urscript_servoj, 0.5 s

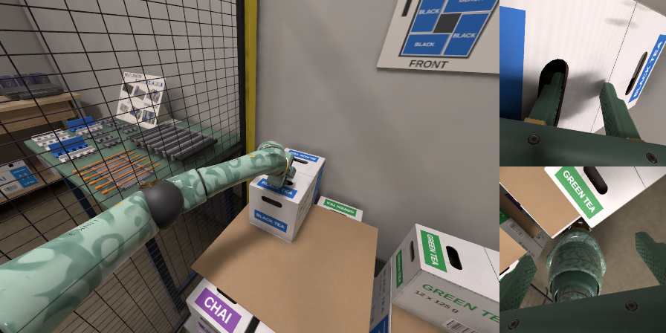R joints 51 137 -35 132 -81 90 -158, 272 -449 742, 0 1 -100, -65 -76 0, 110. L joints 86 11 -72 56 61 -62 -39, 778 62 588, 68 -18 -71, 68 -19 71, 41. Torso joints 222. Base. Head 17 33. Camera 203 26 996, 80 25 -55, 29 -96 0
servoj([0.8903, 2.3916, -0.6192, 2.3002, -1.4195, 1.5768, -2.7597]) # right
rq_move(0) # right
servoj([1.5010, 0.1844, -1.2496, 0.9729, 1.0564, -1.0859, -0.6797]) # left
rq_move(161) # left
set_torso([0.222])
set_base([0.000, 0.000, 0.0000])
set_head([0.2984, 0.5802])

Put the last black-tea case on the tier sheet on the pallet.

servoj([0.8904, 2.3917, -0.6201, 2.3005, -1.4202, 1.5760, -2.7594]) # right
servoj([1.4763, 0.2156, -1.2582, 1.0357, 0.9637, -1.0280, -0.6304]) # left
rq_move(186) # left
set_base([0.000, 0.000, 0.0005])
set_head([0.2966, 0.5772])
